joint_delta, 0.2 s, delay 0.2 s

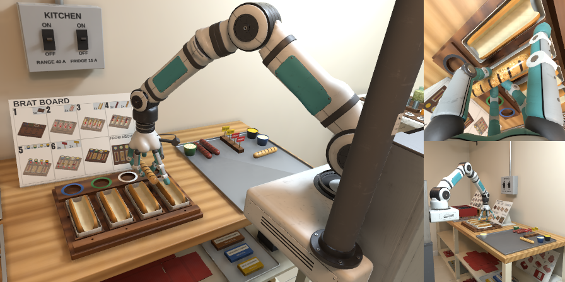R joints -28 46 88 -1 46 -61, 594 282 103, 0 -1 -100, 0 100 -1, 27, tips 0 -21 146, 99 -32 141, 13 17 146, -13 18 146, -96 -32 141. Torso joints 762. Base. Camera -286 631 688, 74 -51 -44, -53 -84 9

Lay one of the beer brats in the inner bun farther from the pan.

R411520461504519586484t500505498i505498496m501496499r499497499l500500500 B500500500
